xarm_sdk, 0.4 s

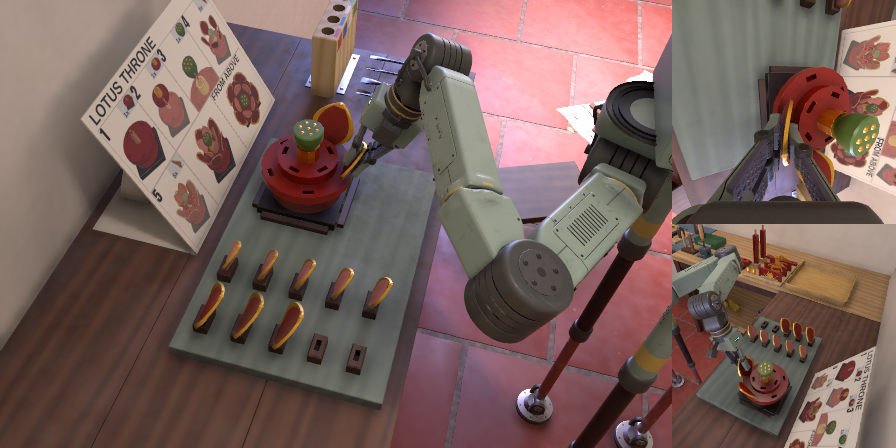R 631 -2 137, 43 0 -90, 90 -1 43, 7. Base. Camera 486 835 971, 13 -63 -76, -97 -26 5
arm.set_servo_cartesian([630.9, -1.7, 136.7, 154.6, 0.0, 89.4])
arm.set_gripper_position(50)
base.move(0.0, 0.0, 0.0)

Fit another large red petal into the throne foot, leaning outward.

arm.set_servo_cartesian([631.7, -1.0, 135.7, 154.6, 0.0, 89.4])
arm.set_gripper_position(157)
base.move(-0.1, 0.1, 0.0)
